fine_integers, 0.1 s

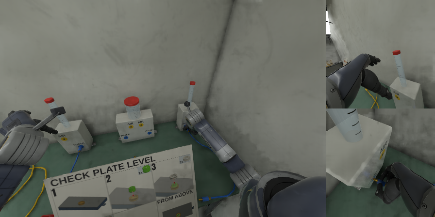R 557 -324 34, 40 31 -86, 10 -95 -30, 2, tips 17 34 106, 18 57 109, 7 45 63, -10 43 55, -22 42 50. L 561 329 280, 67 14 -73, -47 -67 -57, 96, tips 15 12 123, 21 -106 124, 4 -106 125, -13 -107 122, -28 -104 102. Base. Camera 115 -26 595, 76 -24 -61, -30 -95 0
55681,-32398,3439,-27576,-479,-5999,199,1747,3411,10650,1829,5686,10894,669,4535,6251,-977,4294,5520,-2219,4239,5023,56126,32895,27951,-23951,9725,-8544,9600,1502,1199,12308,2111,-10568,12423,399,-10621,12529,-1255,-10690,12154,-2815,-10438,10222,0,0,0

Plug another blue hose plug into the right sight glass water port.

55681,-32367,3475,-27573,-457,-6014,32,2284,5798,9147,2403,3493,9300,671,4532,6176,-987,4289,5502,-2169,4206,5052,56179,32892,27922,-23955,9725,-8539,9600,1499,1195,12310,2112,-10563,12425,399,-10616,12531,-1257,-10692,12154,-2816,-10435,10223,-1,0,0
